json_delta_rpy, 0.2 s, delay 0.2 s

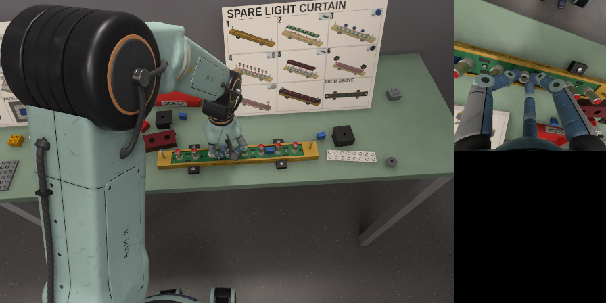R 400 -150 34, 0 4 -100, 24 97 4, 9, tips 0 -26 146, 6 2 147, -6 2 148. Base. Camera -29 -196 722, 53 5 -85, -3 -100 -7

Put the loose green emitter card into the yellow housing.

{"arm": {"grip": 0.13, "thumb": {"thumb_x": 0.0, "thumb_y": -6.5, "thumb_z": 1.3}, "index": {"index_x": 7.0, "index_y": 4.0, "index_z": 3.4}, "middle": {"middle_x": -7.0, "middle_y": 4.5, "middle_z": 3.6}}}
